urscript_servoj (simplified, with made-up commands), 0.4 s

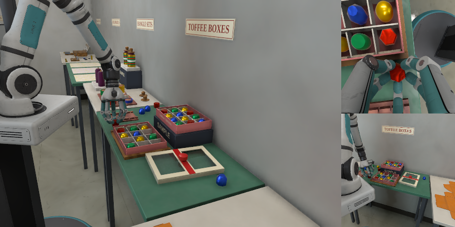R joints -55 15 132 -21 45 -76, 309 245 47, 11 -28 -95, -82 51 -25, 28, tips 0 -22 146, 20 -7 146, 13 18 146, -14 18 146, -21 -7 145. Torso joints 605. Base. Camera 631 -782 473, -6 94 -34, 100 8 3
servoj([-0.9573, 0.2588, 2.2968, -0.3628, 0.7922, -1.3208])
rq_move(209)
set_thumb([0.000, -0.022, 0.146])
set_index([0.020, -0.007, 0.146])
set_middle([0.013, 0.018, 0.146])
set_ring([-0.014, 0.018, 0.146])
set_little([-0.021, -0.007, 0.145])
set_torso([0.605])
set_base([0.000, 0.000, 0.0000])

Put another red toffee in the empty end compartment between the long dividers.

servoj([-0.7810, 0.1796, 2.2689, -0.3321, 0.8908, -1.3732])
rq_move(234)
set_thumb([0.000, -0.019, 0.144])
set_index([0.016, -0.005, 0.143])
set_middle([0.010, 0.013, 0.143])
set_ring([-0.010, 0.014, 0.143])
set_little([-0.017, -0.006, 0.143])
set_base([0.000, 0.000, -0.0002])
